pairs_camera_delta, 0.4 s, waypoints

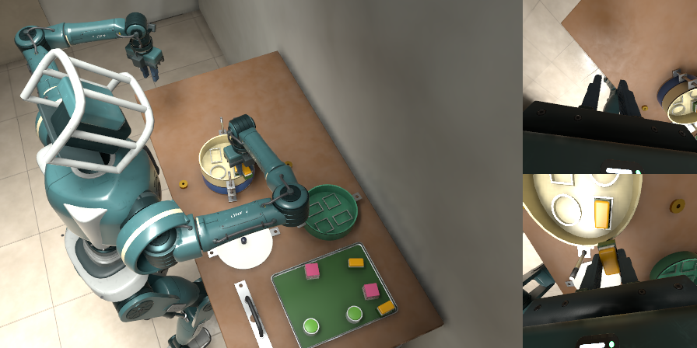R -50 -16 1534, 2 53 85, 90 -38 22, 26. L -366 -326 1641, 2 54 84, 89 38 -26, 28. Base. Camera 1435, -1 -53 -85

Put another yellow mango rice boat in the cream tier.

R: position x=-85 y=-74 z=+48 rotation rx=+0.4 ry=+7.4 rz=+12.3 grip=-1 | L: position x=+0 y=+0 z=+0 rotation rx=+0.0 ry=+0.0 rz=+0.0
